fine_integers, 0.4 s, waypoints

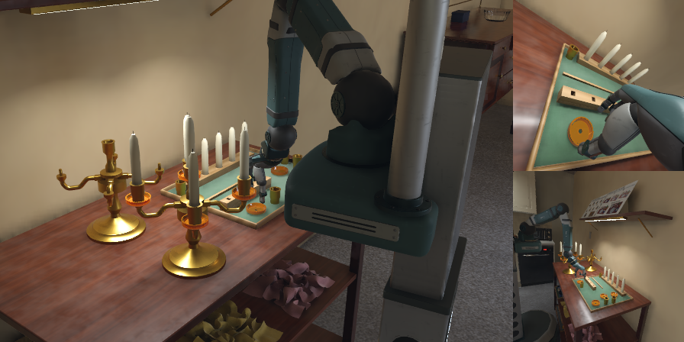R 411 -297 827, 0 0 -100, 74 -67 0, 44, tips 15 7 125, 15 88 126, 7 44 74. Base. Camera -178 981 1503, 38 -83 -40, -90 -43 2
41063,-29681,82658,28718,12702,39,4417,1548,654,12483,1506,8750,12552,655,4391,7392,0,0,0

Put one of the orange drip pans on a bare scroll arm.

41172,-29804,78073,28692,12770,-23,4394,1546,664,12484,1578,8716,12549,657,4351,7348,-1,0,-1
